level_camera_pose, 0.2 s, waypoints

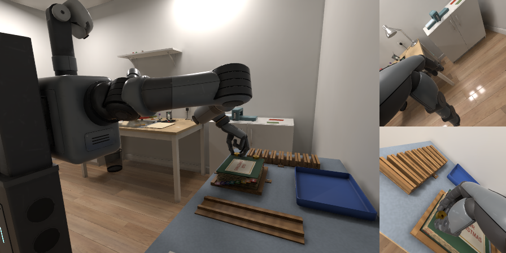R 197 279 812, -1 100 1, 94 1 -35, 17, tips 17 29 123, 25 61 124, 6 63 124, -13 42 57. L -238 116 1186, 0 100 0, -51 0 -86, 96, tips 17 13 122, 29 -106 123, 6 -107 125, -18 -107 121. Base. Camera 348, -1 19 98, 100 3 0
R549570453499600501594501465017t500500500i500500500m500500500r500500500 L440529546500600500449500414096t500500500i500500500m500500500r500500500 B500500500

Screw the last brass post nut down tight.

R549570453500600499560500420003t501500500i500501500m500500501r500499500
